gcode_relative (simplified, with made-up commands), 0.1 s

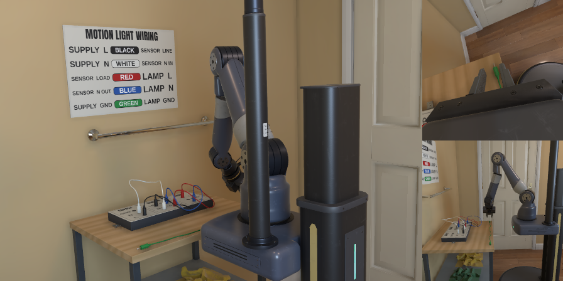R 355 -236 67, 0 -63 -78, -100 4 -3, 33. Base. Camera -751 886 516, 75 -64 -15, -65 -76 -4

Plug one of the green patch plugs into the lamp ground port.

G91 G1 X-0.7 Y-1.3 Z-6.3 A-0.7 B0.4 C0.5 S32.6
